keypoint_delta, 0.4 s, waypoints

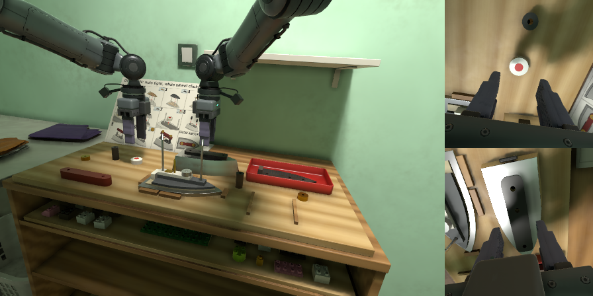R -32 203 689, 0 100 -1, 23 0 97, 49. L -257 216 706, 0 100 0, 24 0 97, 52. Base. Camera 321, 2 31 95, 100 -7 0

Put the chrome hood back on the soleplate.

R500540499499501503501500502 L499573500 B500500500
